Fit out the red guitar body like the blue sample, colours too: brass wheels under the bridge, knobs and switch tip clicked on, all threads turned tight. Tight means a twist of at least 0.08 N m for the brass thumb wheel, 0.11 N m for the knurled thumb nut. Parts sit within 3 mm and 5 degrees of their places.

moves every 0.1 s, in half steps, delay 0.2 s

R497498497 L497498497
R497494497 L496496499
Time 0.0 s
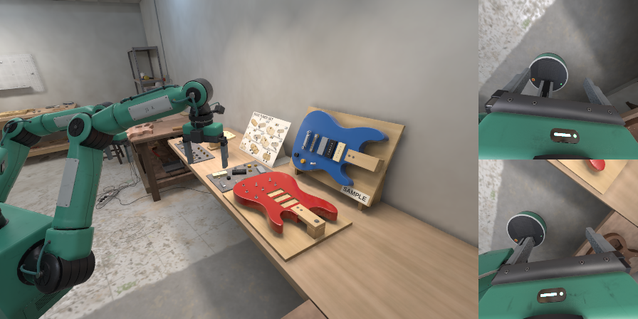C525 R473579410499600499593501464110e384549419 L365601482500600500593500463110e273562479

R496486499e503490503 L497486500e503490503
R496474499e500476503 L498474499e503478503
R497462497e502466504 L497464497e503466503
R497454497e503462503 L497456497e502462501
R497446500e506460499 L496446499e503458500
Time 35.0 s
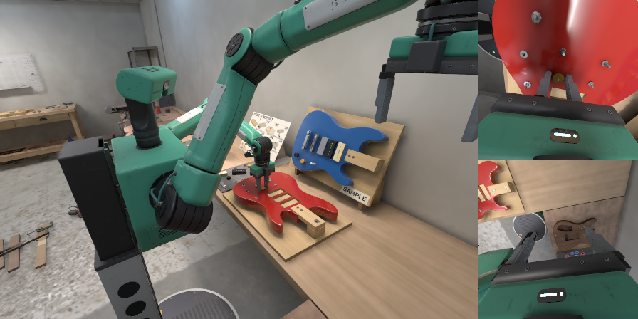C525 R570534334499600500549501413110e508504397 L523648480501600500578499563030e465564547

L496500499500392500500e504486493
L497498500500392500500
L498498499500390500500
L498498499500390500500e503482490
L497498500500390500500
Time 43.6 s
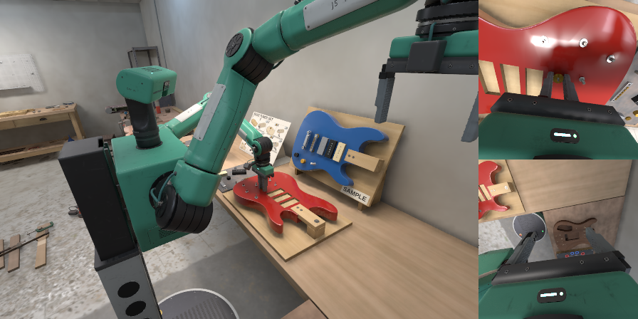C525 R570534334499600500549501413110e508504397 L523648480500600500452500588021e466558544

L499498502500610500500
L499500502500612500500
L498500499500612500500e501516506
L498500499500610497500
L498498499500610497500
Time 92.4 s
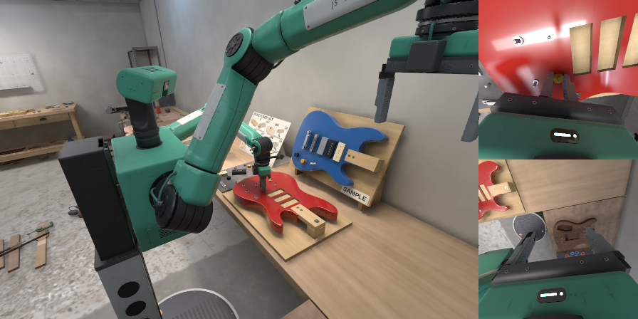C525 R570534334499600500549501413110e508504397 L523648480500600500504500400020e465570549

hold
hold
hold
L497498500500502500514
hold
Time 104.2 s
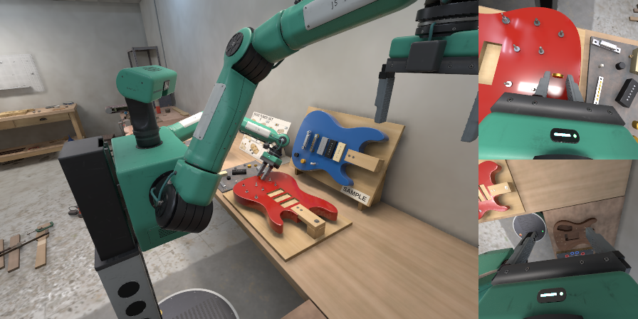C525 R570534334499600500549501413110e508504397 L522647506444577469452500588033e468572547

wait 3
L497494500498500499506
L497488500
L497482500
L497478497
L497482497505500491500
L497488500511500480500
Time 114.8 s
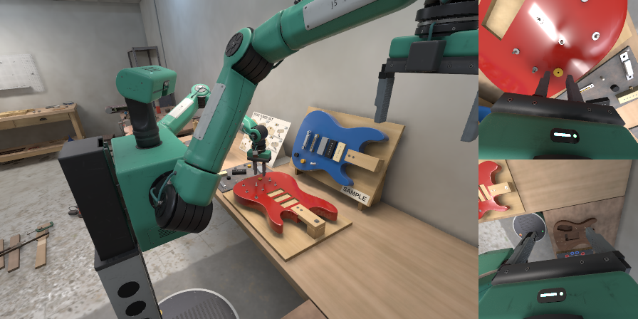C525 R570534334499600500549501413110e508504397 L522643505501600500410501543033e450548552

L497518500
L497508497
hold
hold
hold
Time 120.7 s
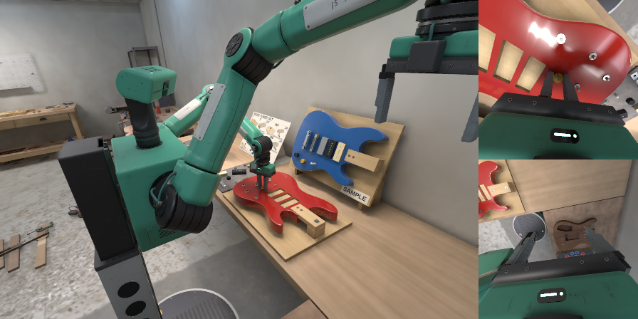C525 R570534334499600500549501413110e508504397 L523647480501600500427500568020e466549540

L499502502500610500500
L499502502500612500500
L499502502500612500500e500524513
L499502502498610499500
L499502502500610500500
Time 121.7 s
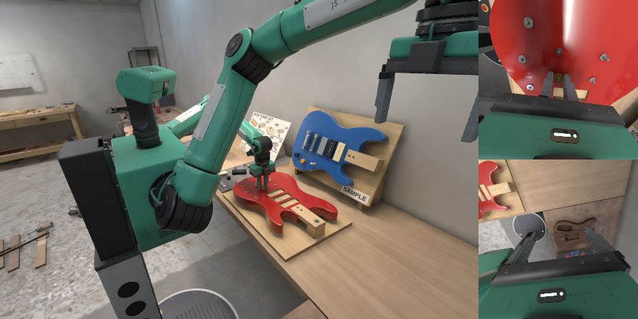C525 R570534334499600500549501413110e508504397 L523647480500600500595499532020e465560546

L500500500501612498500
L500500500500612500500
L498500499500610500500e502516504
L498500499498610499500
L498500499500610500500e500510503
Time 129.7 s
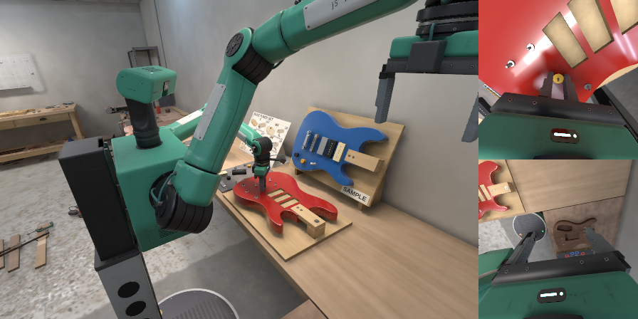C525 R570534334499600500549501413110e508504397 L523648480501600500460500409021e465570549

hold
hold
L499496502501498498510
L499496502501498498509
L497498500
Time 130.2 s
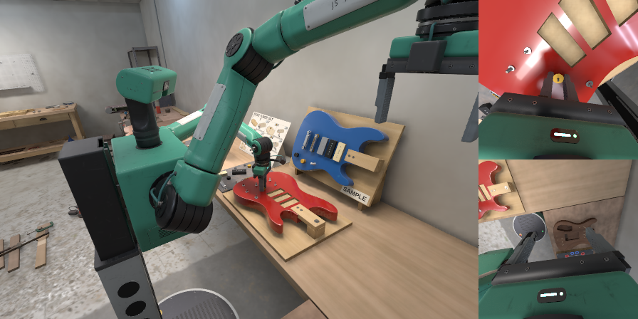C525 R570534334499600500549501413110e508504397 L523648480501600500455500411021e465570549

hold
L496500499500492500500e503494497
L496498499500454500500e504494495
L498498499500414500500
L498500499500394500500e504494495
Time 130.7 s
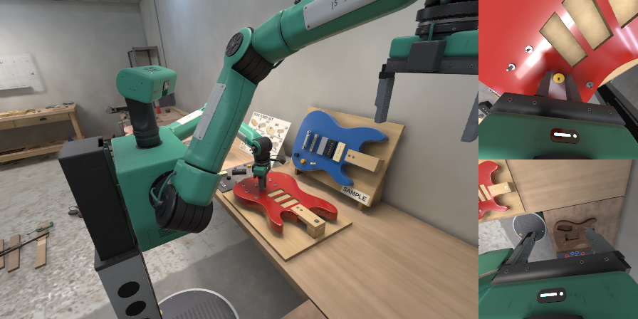C525 R570534334499600500549501413110e508504397 L523648480501600500462501408030e465569549

L499498502500390500500
L497498500500390500500e501486496
L497498500498390499500
L497498500498390499500
L497498500500390500500e502488494
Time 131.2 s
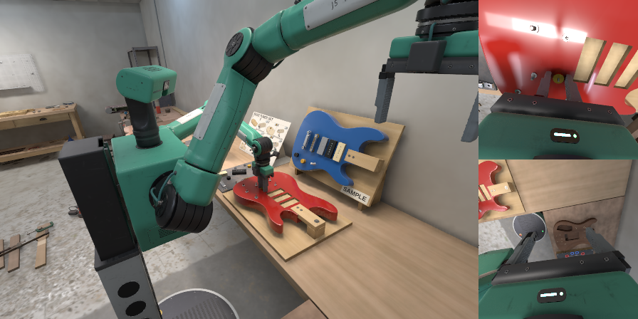C525 R570534334499600500549501413110e508504397 L523648480501600500556500417030e465567548

L497498500500390500500
L498498499500390500500
L498498499500390500500e502486494
L497498500500390500500
L497498500500390500500e502486494
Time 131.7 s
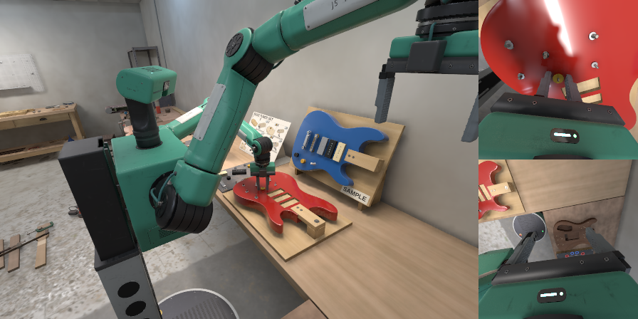C525 R570534334499600500549501413110e508504397 L523648480500600500600500506030e465564547

L497500500500392500500
L498498499501390498500e502482491
L497498500501390498500
L497498500500390500500e502480491
L497498500498390499500
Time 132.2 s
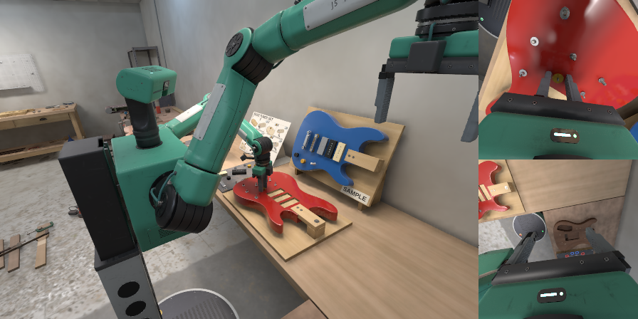C525 R570534334499600500549501413110e508504397 L523648480501600501547499589030e466559545

L498498499500390500500
L498500499500390500500e504480485
L499498502500390500500
L497498500500390500500
L497498500500390500500
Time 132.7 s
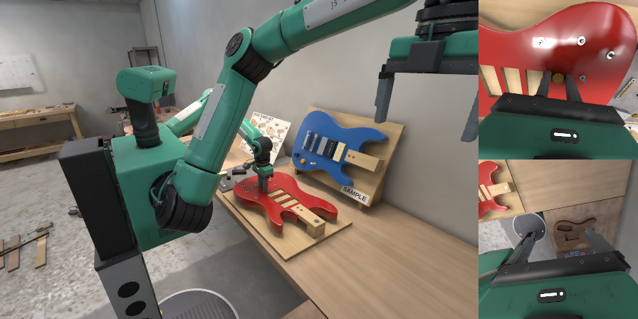C525 R570534334499600500549501413110e508504397 L523648480501600500448500585030e466553542

L497498500500390500500e505470478
L497498500500392500500
L498496499500398500500
L498498499500436500500
L497500500500476500500
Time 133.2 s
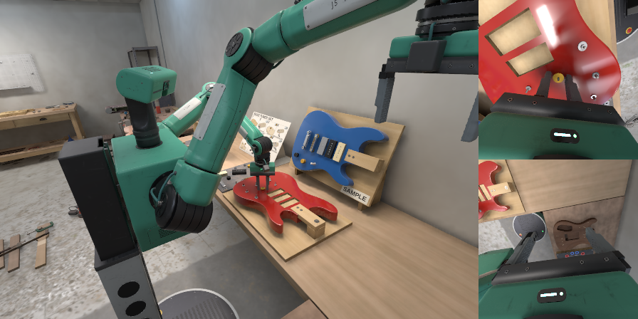C525 R570534334499600500549501413110e508504397 L523648480501600500400501500030e467545537

hold
hold
L497496500500502500470
hold
hold
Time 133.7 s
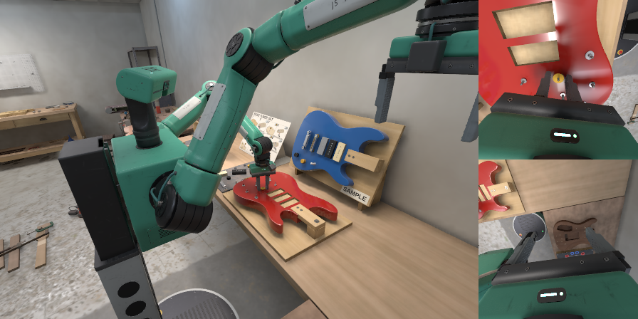C525 R570534334499600500549501413110e508504397 L523648480501600500402501481029e467544536

hold
L497498500500508500500
L497498500500546500500
L498498499501586498500
L498498499500606500500
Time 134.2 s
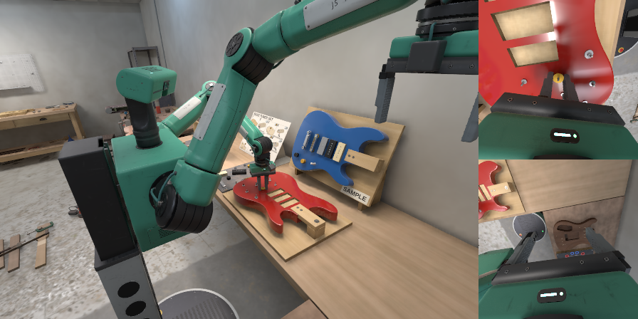C525 R570534334499600500549501413110e508504397 L523648480501600500401501488021e467544536

L497496500500610500500
L497496500500610500500
L497496500500610500500e500524513
L497496500500610500500
L497496500500610500500
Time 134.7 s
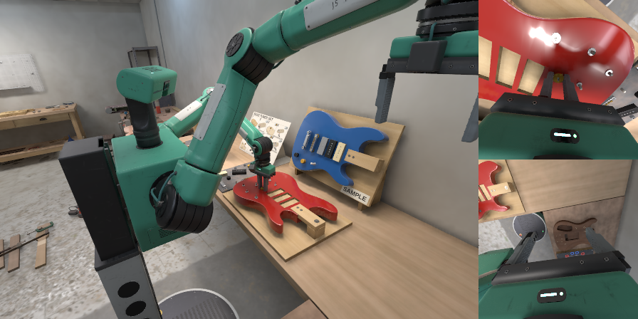C525 R570534334499600500549501413110e508504397 L523648480501600501435500576021e467551541

L497496500500610500500
L497496500500610500500e499516507
L497496500500610500500
L497496500500610500500
L497496500500610500500
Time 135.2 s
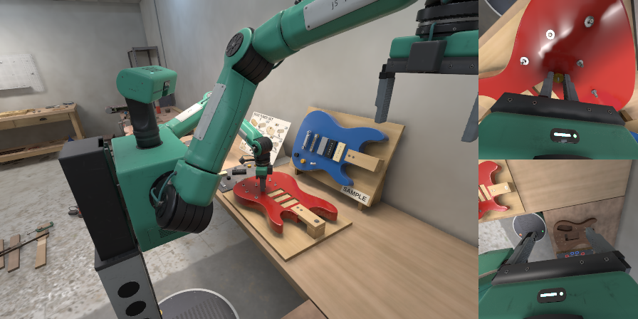C525 R570534334499600500549501413110e508504397 L523648480501600500532499595021e466557544

L499496502500608500500e501516506
L499496502500610500500
L499496502500610500500
L499496502500610500500e501516506
L499496502500610500500
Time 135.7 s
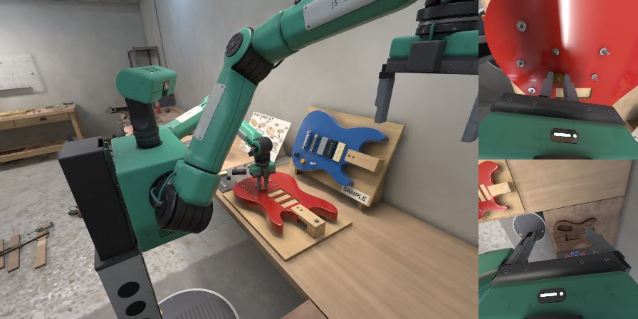C525 R570534334499600500549501413110e508504397 L523648480501600500598499521021e466562546

L499496502500610500500
L499496502500610500500e500512503
L499496502501610498500
L499496502501610498500
L499496502500610500500
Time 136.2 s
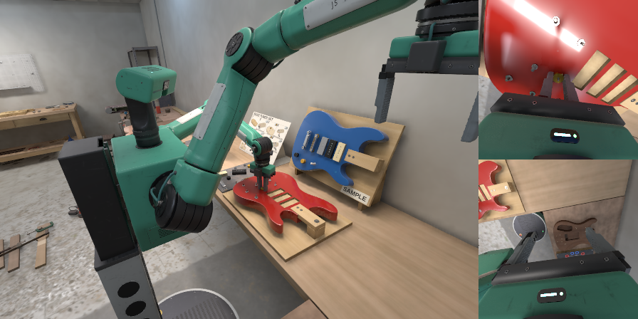C525 R570534334499600500549501413110e508504397 L523648480501600500568499427021e465566548

L499496502500610500500e503510500
L499496502501610498500
L499496502501602498500
L500496500500564500500
hold
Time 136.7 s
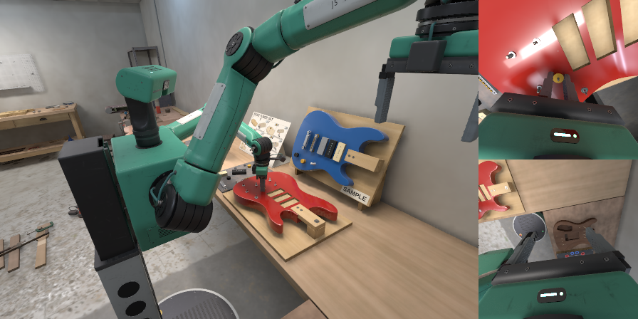C525 R570534334499600500549501413110e508504397 L523648480501600500473500404021e465569549

L500496500501504498500
hold
L500496500500498500510
L500496500500498500509
hold
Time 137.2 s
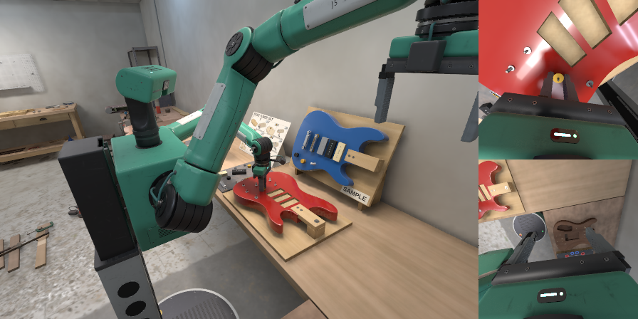C525 R570534334499600500549501413110e508504397 L523648480500600500455500411021e465570549

hold
L496500499501492498500
L497500500500454500500e501490496
L497498500500414500500
L498498499500394500500
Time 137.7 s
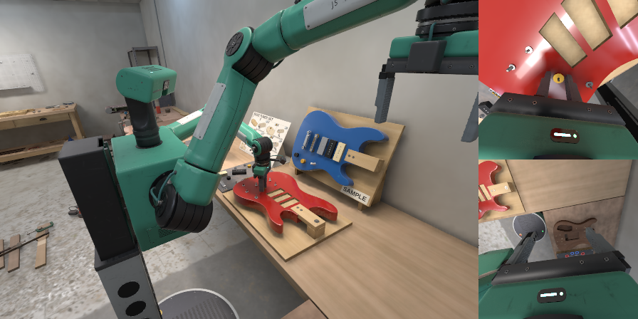C525 R570534334499600500549501413110e508504397 L523648480501600501461501408030e465570549

L497498500500390500500
L497498500500390500500e503492497
L497498500500390497500
L497498500500390497500e501486496
L497498500500390500500
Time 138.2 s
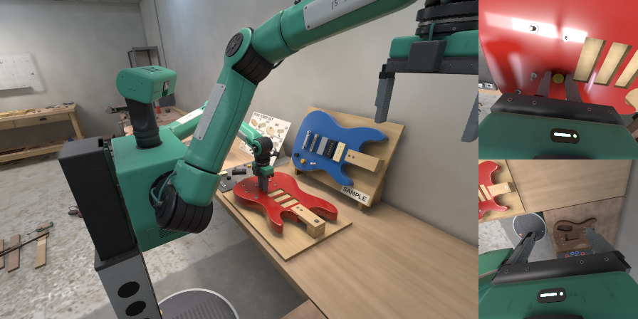C525 R570534334499600500549501413110e508504397 L523648480500600500556500417030e465567548

L498498499500390500500
L498500499500390500500e502488494
L497498500498390499500
L497498500498390499500
L497498500500390500500e504486493
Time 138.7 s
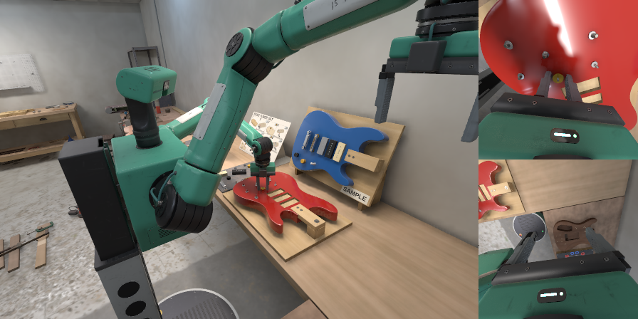C525 R570534334499600500549501413110e508504397 L523648480501600500600499505030e466563547

L497498500500390500500
L498498499500390500500
L498498499500390500500e503482490
L499498502500390500500
L497498500501390498500
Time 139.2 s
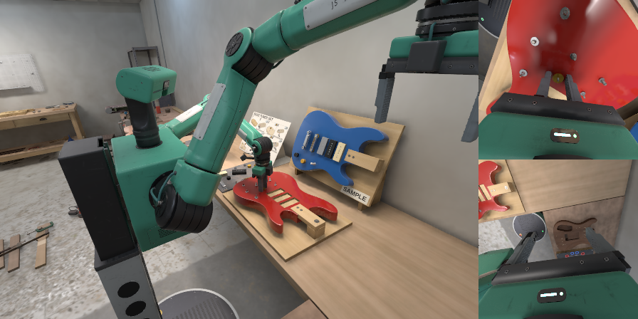C525 R570534334499600500549501413110e508504397 L523648480500600500547500588030e466560546

L497498500501392498500e505482488
L497498500500398500500
L497498500500436500500
L497498500500476500500
hold
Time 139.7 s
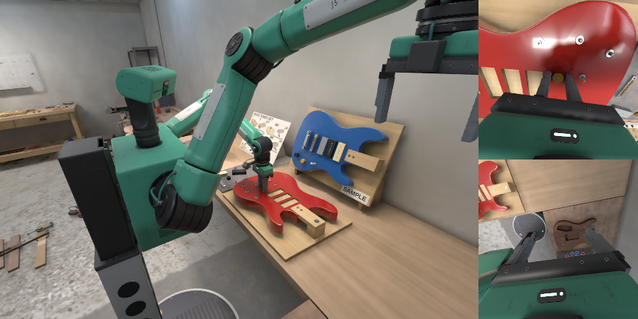C525 R570534334499600500549501413110e508504397 L523648480501600500454500589030e466554543

hold
L498500499500502500470
hold
L497498500
hold
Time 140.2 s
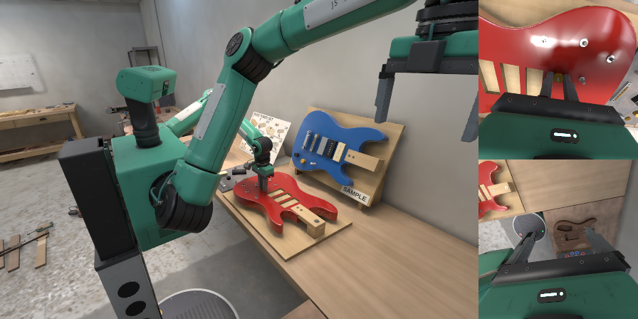C525 R570534334499600500549501413110e508504397 L523648480501600500451500587021e466554542

L497498500500508500500
L497498500500546500500e500508503
L497500500500588500500
L497500500500606500500
L497500500500610500500e500522510
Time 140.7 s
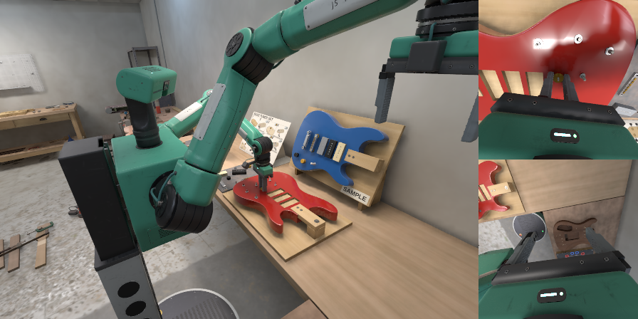C525 R570534334499600500549501413110e508504397 L523648480501600500472500596021e466554543

L497500500500612500500
L499498502500612500500
L499498502500612500500e499518507
L499498502500610500500
L499498502500610500500
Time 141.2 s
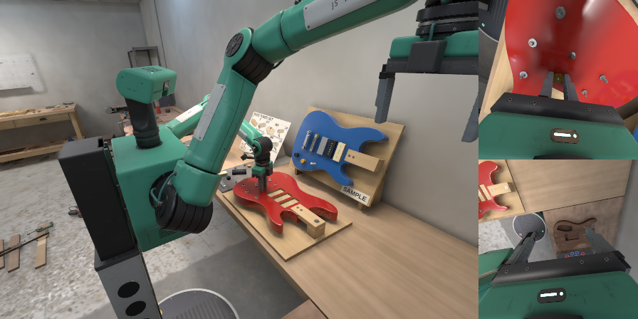C525 R570534334499600500549501413110e508504397 L523648480501600500569499573021e466560545

L499498502500612500500e501516506
L499498502500612500500
L499498502500610500500
L499498502500610500500e500512503
L499498502500612500500
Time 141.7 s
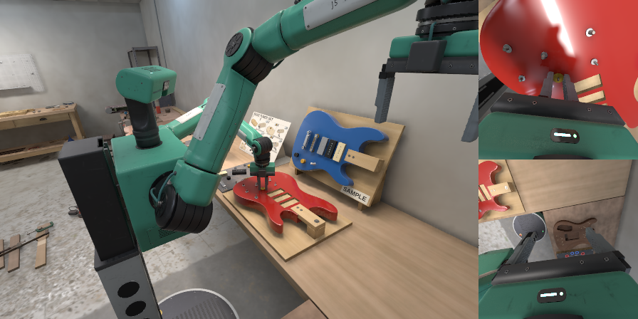C525 R570534334499600500549501413110e508504397 L523648480501600500597499478021e465564547

L499498502500612500500
L499498502500606500500
L497498500500566500500
L496498499501524498500
hold
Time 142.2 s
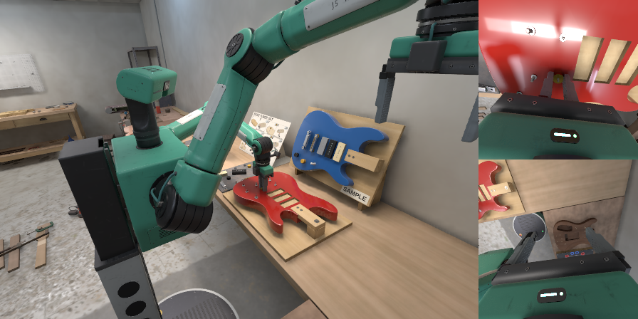C525 R570534334499600500549501413110e508504397 L523648480501600500536499407020e465568549

hold
L496500499502544501500e504502498
L496500499502588501500
L497498500500606500500e502510501
L499498502500600500500
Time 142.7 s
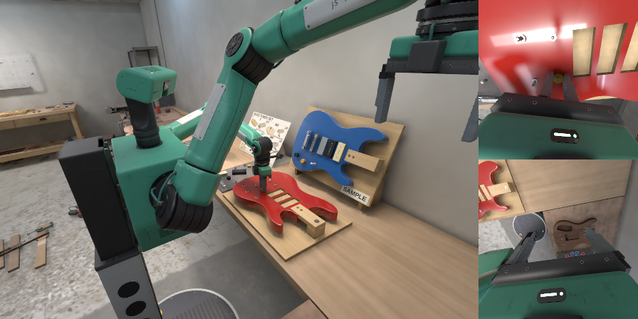C525 R570534334499600500549501413110e508504397 L523648480501600500512500401021e465568549

L499498502500564500500
L499498502500524500500
hold
hold
L497498500500502500510
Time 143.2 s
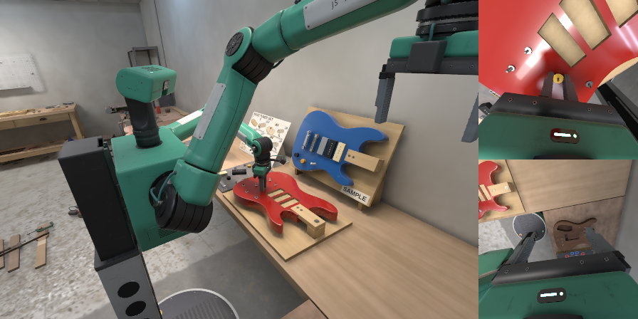C525 R570534334499600500549501413110e508504397 L523648480501600500456500410020e465570549

hold
hold
L497500500
hold
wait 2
L497482500500498500503
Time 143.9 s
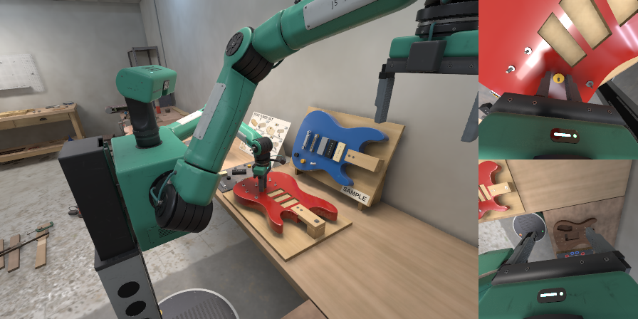C525 R570534334499600500549501413110e508504397 L523648480501600500455500411030e465570549

L499466502
L497458510501490498500
L498458524501478498500e480474509
L498466550500456500500e466478519
L497480576500434500500e455488530
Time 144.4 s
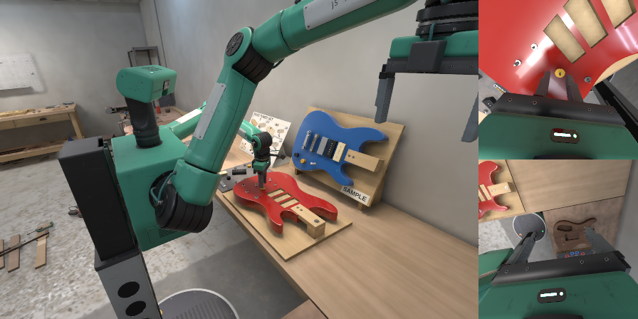C525 R570534334499600500549501413110e508504397 L523642481501600500460501408033e464567550

L495492594500418500500e444494537
L494496604500408500500
L495498607500404500500
L495500607500404500500
L496500606500406500500e451502525
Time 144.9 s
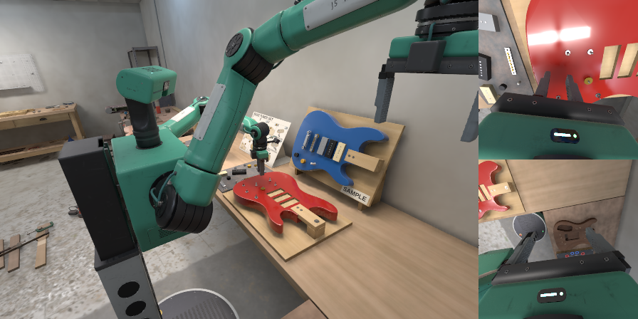C525 R570534334499600500549501413110e508504397 L523638504501600500529500404033e451564558

L496498606500404500500e455498520
L497498607500404500500e460500517
L497500607500404500500e464506515
L496504606500404500500e473506511
L496508606502406501500
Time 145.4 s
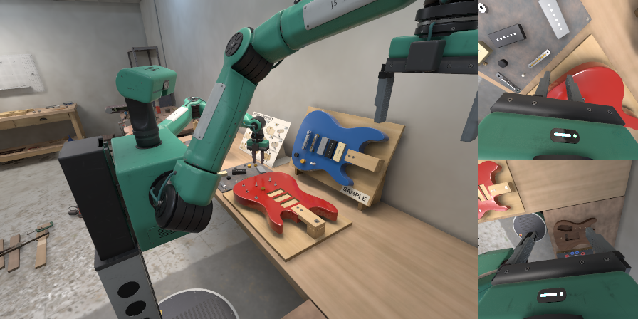C525 R570534334499600500549501413110e508504397 L522638534501600499593499464033e437564565

L496510606503406500500
L496516606503404500500
L496518603500406500500e497510503
L497520598500410500500
L496524580503424500500
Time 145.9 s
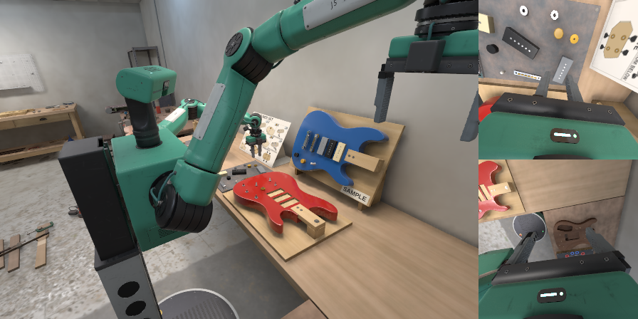C525 R570534334499600500549500413110e508504397 L522641563500600500586500551033e430567568

L497534557503440500500
L499540530501462498500
L500538510501482498500
L498528499
L500516497
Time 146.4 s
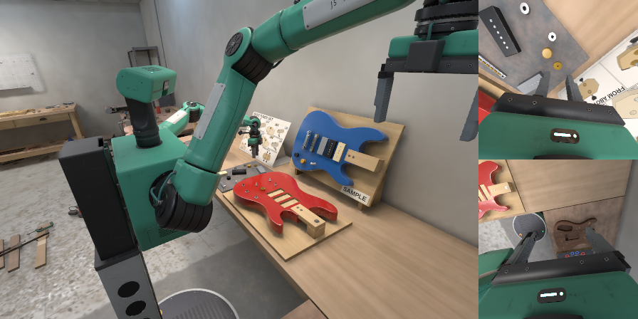C525 R570534334499600500549500413110e508504397 L521651580501600500546500589033e431571568

L500506497500500500500
hold
hold
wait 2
L499496494
hold
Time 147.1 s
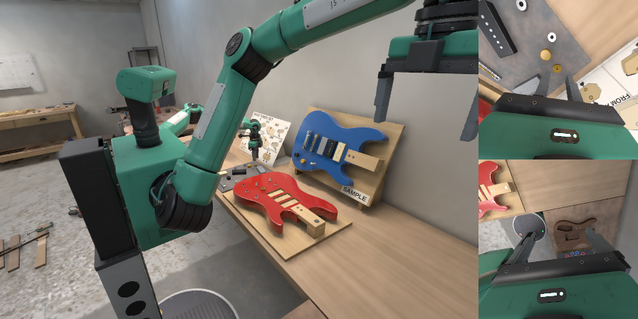C525 R570534334499600500549500413110e508504397 L521654580501600500544500590033e432573568

hold
hold
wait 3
L498508499
L497520497
L497536497
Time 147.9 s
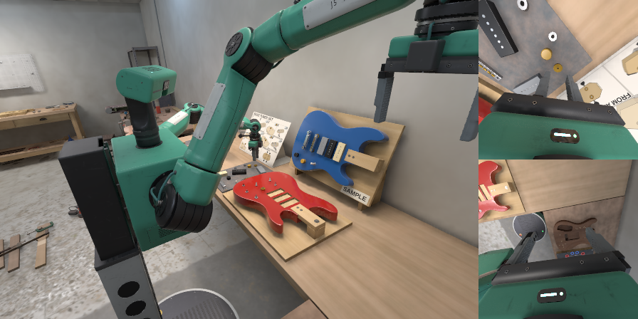C525 R570534334499600500549500413110e508504397 L522654579501600500544500590033e432573568

L496544499
L497540500e515518497
L498526499e514508496
L500512497
hold
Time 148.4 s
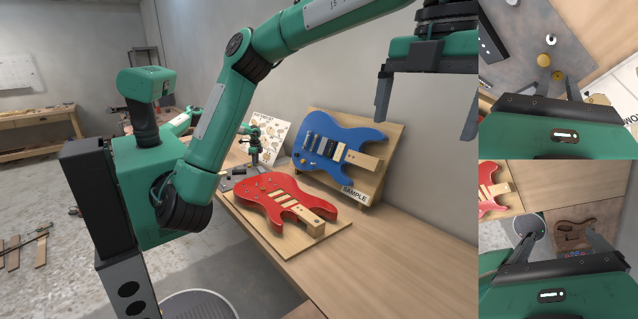C525 R570534334499600500549500413110e508504397 L521664580501600500544500590033e433577568

L497498497
hold
L498498499500500500467
hold
hold
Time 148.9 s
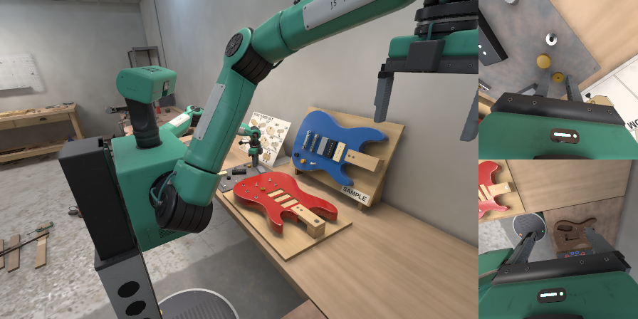C525 R570534334499600500549500413110e508504397 L521665579501600500544500590033e434577568

hold
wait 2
L498484499
L498466496500498500500
L502452488500490500500
L503444477500478500500
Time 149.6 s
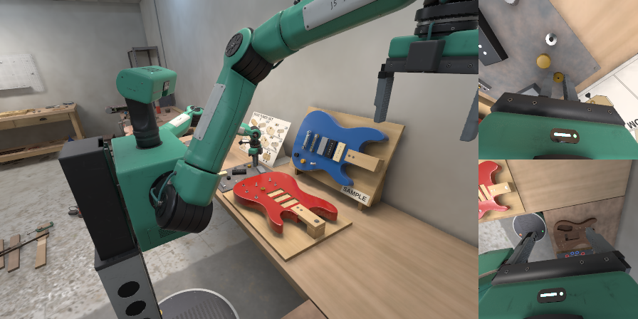C525 R570534334499600500549500413110e508504397 L521664579501600500544500590021e434577568

L508440452500458500500
L513440431500438500500
L516444415502426501500
L517448407500422500500e525456482
L519452404500420500500e529452477
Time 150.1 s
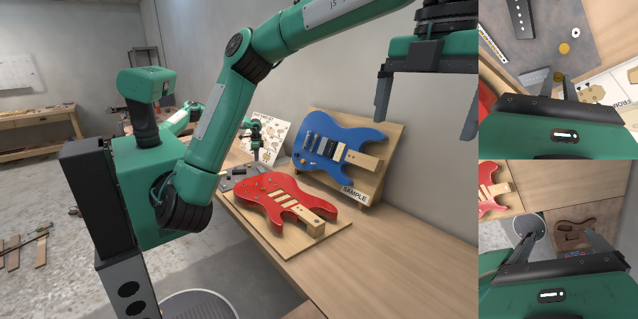C525 R570533334499600500549500413110e508504397 L523650570501600500515500599021e433569567

L519456402500420500500
L519464399500420500500
L520472397500420500500
L520480397499420502500
L518486396498420499500e553464458
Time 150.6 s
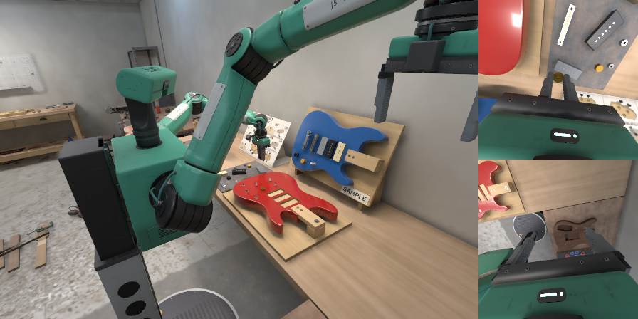C525 R570534334499600500549500413110e508504397 L528638544501600501445500583021e440557561

L520488394498420499500
L520488394500420500500
L520490394500420500500
L518490396500420500500
L517490400498426499500
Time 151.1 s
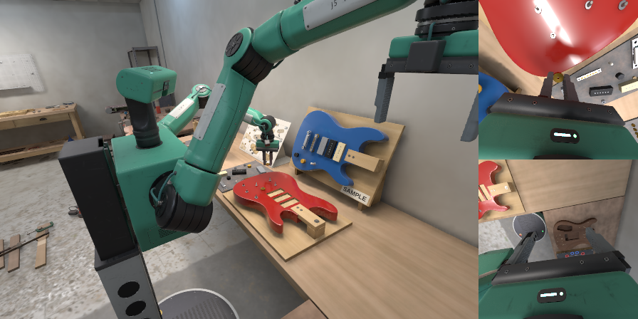C525 R570534334499600500549500413110e508504397 L534635516501600501403501523021e453547550

L515494409498436499500
L511504434500460500500
L506510461500482500500
L501514483
L498512496
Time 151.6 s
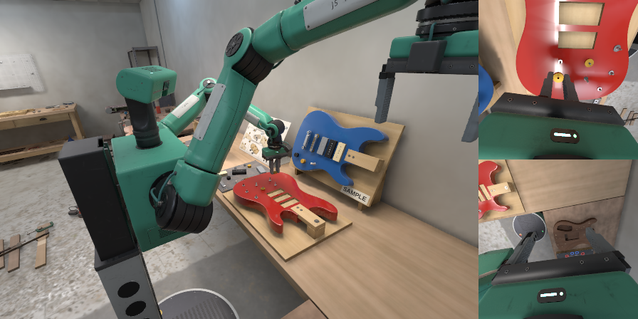C525 R570534334499600500549501413110e508504397 L539634491501600501407501464021e466540535

hold
hold
L497498500
hold
hold
